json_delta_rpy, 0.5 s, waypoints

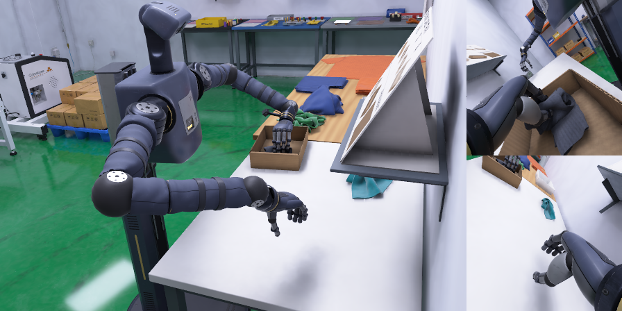R 451 -259 908, 9 15 -98, 49 85 17, 52, tips 15 13 125, 21 80 125, 4 80 125, -13 81 122, -27 83 109. L 354 326 858, -6 -50 -86, 10 86 -51, 8, tips 15 -28 125, 21 -52 126, 4 -50 127, -13 -48 122, -28 -49 109. Base. Camera 573 -1215 1575, -23 88 -42, 97 22 -8

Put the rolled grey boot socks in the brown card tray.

{"right": {"position": {"x": 0.2, "y": 0.0, "z": -0.1}, "grip": 0.54, "thumb": {"thumb_x": 0.1, "thumb_y": 0.1, "thumb_z": 0.0}, "index": {"index_x": 0.0, "index_y": -0.2, "index_z": 0.3}, "middle": {"middle_x": 0.1, "middle_y": -0.1, "middle_z": -0.1}, "ring": {"ring_x": 0.0, "ring_y": 0.2, "ring_z": 0.0}, "little": {"little_x": 0.1, "little_y": -0.3, "little_z": -0.2}}, "left": {"position": {"x": -0.8, "y": 31.9, "z": -6.8}, "rotation": {"roll": -6.7, "pitch": 0.5, "yaw": 3.4}, "grip": 0.00, "thumb": {"thumb_x": 1.0, "thumb_y": -16.8, "thumb_z": -4.7}, "index": {"index_x": -1.4, "index_y": 7.5, "index_z": -3.0}, "middle": {"middle_x": 0.7, "middle_y": 6.8, "middle_z": -3.5}, "ring": {"ring_x": 0.2, "ring_y": 0.2, "ring_z": -0.5}, "little": {"little_x": 0.5, "little_y": -0.4, "little_z": 0.0}}, "base": {"forward": 0.1, "left": 0.0, "turn_left": 0.0}}
